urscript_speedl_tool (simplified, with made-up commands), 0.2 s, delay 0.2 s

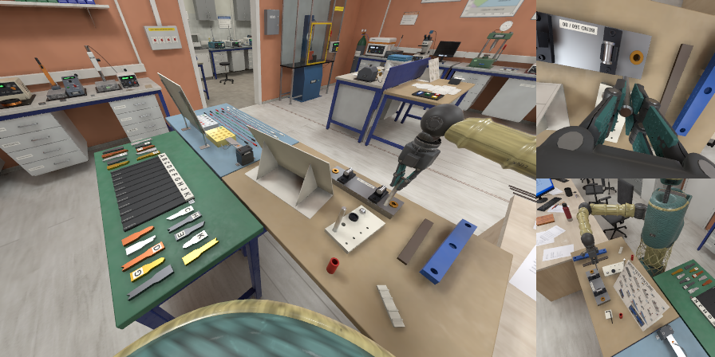R 478 435 480, -1 100 -1, 54 0 -84, 11. Base. Camera 612, 0 65 76, 100 0 0

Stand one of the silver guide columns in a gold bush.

speedl(in_tool([0.061, 0.015, 0.016, 0.00, 0.00, 0.00]), a=5)
rq_move(255)
set_base([0.000, 0.000, 0.00])
